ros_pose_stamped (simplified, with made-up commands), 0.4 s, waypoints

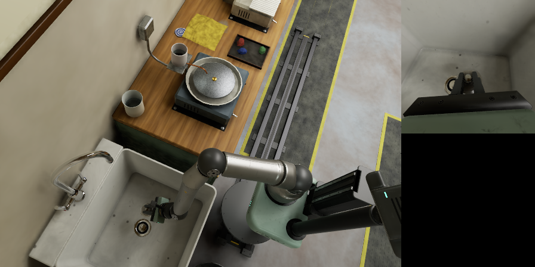R 574 315 713, 69 16 -71, 23 -97 0, 19. Base. Camera 378 434 2116, 8 -39 -92, -92 -39 9
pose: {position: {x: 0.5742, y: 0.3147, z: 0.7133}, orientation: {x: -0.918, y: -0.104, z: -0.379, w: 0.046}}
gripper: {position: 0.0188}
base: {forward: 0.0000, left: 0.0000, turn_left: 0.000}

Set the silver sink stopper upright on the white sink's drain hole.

pose: {position: {x: 0.5731, y: 0.3731, z: 0.6415}, orientation: {x: -0.918, y: -0.104, z: -0.379, w: 0.046}}
gripper: {position: 0.0007}
base: {forward: 0.0000, left: -0.0002, turn_left: 0.000}
